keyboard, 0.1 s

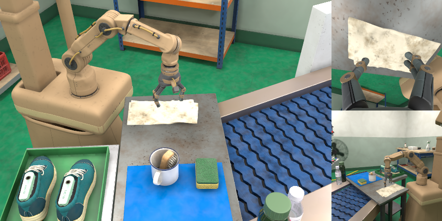R -14 798 981, -4 100 -1, -96 -4 -29, 73, tips 0 -44 122, 10 43 123, -10 43 123. Camera 1586, -2 65 76, 100 3 0

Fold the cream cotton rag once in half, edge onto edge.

> d9 f6 w13
